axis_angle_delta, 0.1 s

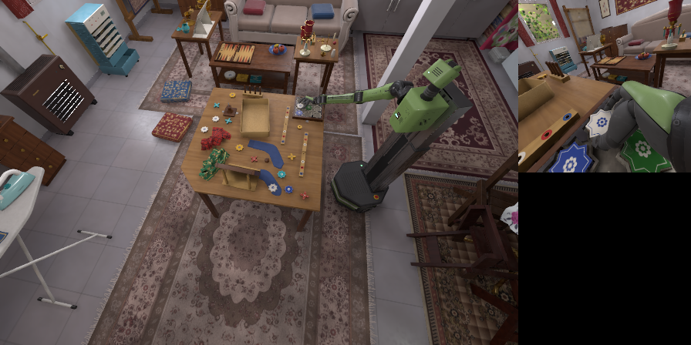R 548 -618 41, 72 3 -69, 5 -100 1, 36, tips 14 11 124, 15 78 125, 7 45 63, -11 43 56. Base. Camera 1128 821 1482, -5 -49 -87, -99 16 -3

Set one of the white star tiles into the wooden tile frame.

position: 0.0 0.0 0.5; gripper: 4.1; thumb: 0.0 -0.3 0.0; index: 0.0 0.6 0.0; middle: 0.0 0.0 0.0; ring: 0.0 0.0 0.0
base: 0.0 0.0 0.0
